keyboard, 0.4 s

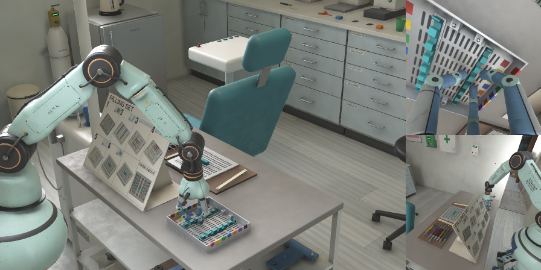R -54 991 1434, 1 100 3, -62 -1 78, 28, tips 0 -23 147, 19 11 146, -19 11 146. Base. Camera 1015, -1 44 90, 100 3 0

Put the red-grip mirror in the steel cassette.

> d1 r11 w3 x7 thumb 0 5 0 index -3 -2 0 middle 3 -2 0
